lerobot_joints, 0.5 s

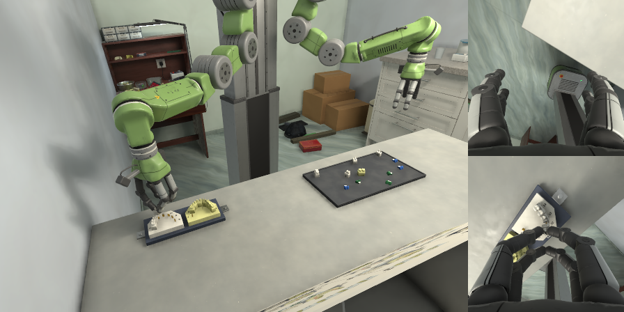R joints 66 -2 66 29 144 115 -131, 279 -622 66, 3 1 -100, -89 -46 -3, 5, tips 18 -11 146, 18 10 146, -18 5 144, -18 -7 144. L joints 30 -28 74 64 55 -141 128, 399 380 122, 0 0 -100, 23 -97 0, 126, tips 18 74 147, 18 -74 147, -18 -74 147, -18 74 147. Torso joints 818. Base. Camera 843 -742 504, -73 47 -50, 57 81 -7
{"right_j1.pos": 66.0, "right_j2.pos": -2.0, "right_j3.pos": 66.1, "right_j4.pos": 29.4, "right_j5.pos": 143.9, "right_j6.pos": 114.6, "right_j7.pos": -131.4, "right_grip.pos": 4, "right_thumb_x.pos": 18.4, "right_thumb_y.pos": -11.2, "right_thumb_z.pos": 146.2, "right_index_x.pos": 18.4, "right_index_y.pos": 10.2, "right_index_z.pos": 145.6, "right_middle_x.pos": -18.4, "right_middle_y.pos": 4.8, "right_middle_z.pos": 143.7, "right_ring_x.pos": -18.4, "right_ring_y.pos": -6.6, "right_ring_z.pos": 144.1, "left_j1.pos": 29.8, "left_j2.pos": -28.1, "left_j3.pos": 74.2, "left_j4.pos": 63.5, "left_j5.pos": 54.8, "left_j6.pos": -141.3, "left_j7.pos": 128.3, "left_grip.pos": 100, "left_thumb_x.pos": 18.4, "left_thumb_y.pos": 74.0, "left_thumb_z.pos": 146.6, "left_index_x.pos": 18.4, "left_index_y.pos": -74.1, "left_index_z.pos": 146.5, "left_middle_x.pos": -18.4, "left_middle_y.pos": -74.1, "left_middle_z.pos": 146.5, "left_ring_x.pos": -18.4, "left_ring_y.pos": 74.1, "left_ring_z.pos": 146.5, "t1.pos": 818.0, "forward.pos": 0.0, "left.pos": 0.0, "turn_left.pos": 0.0}

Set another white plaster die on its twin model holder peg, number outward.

{"right_j1.pos": 66.2, "right_j2.pos": -0.6, "right_j3.pos": 63.1, "right_j4.pos": 29.2, "right_j5.pos": 145.7, "right_j6.pos": 112.0, "right_j7.pos": -130.3, "right_grip.pos": 0, "right_thumb_x.pos": 18.4, "right_thumb_y.pos": -2.0, "right_thumb_z.pos": 142.5, "right_index_x.pos": 18.4, "right_index_y.pos": -4.6, "right_index_z.pos": 138.7, "right_middle_x.pos": -18.4, "right_middle_y.pos": -4.9, "right_middle_z.pos": 139.0, "right_ring_x.pos": -18.4, "right_ring_y.pos": 3.0, "right_ring_z.pos": 139.1, "left_j1.pos": 29.8, "left_j2.pos": -28.1, "left_j3.pos": 74.2, "left_j4.pos": 63.5, "left_j5.pos": 54.8, "left_j6.pos": -141.3, "left_j7.pos": 128.2, "left_grip.pos": 100, "left_thumb_x.pos": 18.4, "left_thumb_y.pos": 74.0, "left_thumb_z.pos": 146.6, "left_index_x.pos": 18.4, "left_index_y.pos": -74.1, "left_index_z.pos": 146.5, "left_middle_x.pos": -18.4, "left_middle_y.pos": -74.1, "left_middle_z.pos": 146.5, "left_ring_x.pos": -18.4, "left_ring_y.pos": 74.1, "left_ring_z.pos": 146.5, "t1.pos": 818.0, "forward.pos": 0.1, "left.pos": 0.0, "turn_left.pos": 0.0}
